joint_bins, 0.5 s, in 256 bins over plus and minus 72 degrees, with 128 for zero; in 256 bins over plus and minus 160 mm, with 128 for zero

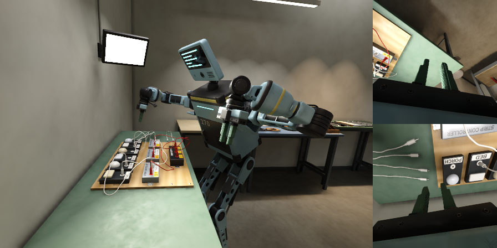R joints 116 79 -78 119 86 -93 56, 444 -412 169, 19 -5 -98, 30 96 1, 27. L joints 148 89 -95 127 -81 102 -139, 367 419 244, 20 1 -98, -3 100 0, 27. Torso joints 413. Base. Camera 849 909 443, -51 -83 -21, -86 51 5

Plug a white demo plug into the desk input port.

126 128 131 107 148 113 158 62 128 128 128 128 128 128 128 62 128 128 128 128
